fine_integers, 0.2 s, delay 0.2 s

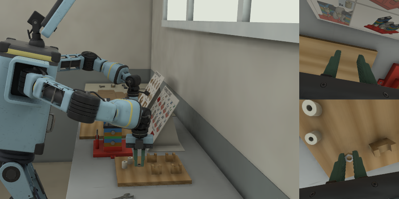R 432 -368 62, 0 -1 -100, 96 -29 0, 16. L 546 226 101, 1 0 -100, -14 -99 0, 35. Base. Camera 70 -1742 648, 27 94 -22, 96 -27 3
43172,-36837,6185,25166,18660,-154,1623,54573,22586,10076,-31331,2222,-126,3548,0,0,0

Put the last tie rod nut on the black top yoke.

45051,-25981,9783,16748,26545,-195,924,54643,22637,10032,-31336,2224,-117,3548,0,10,0
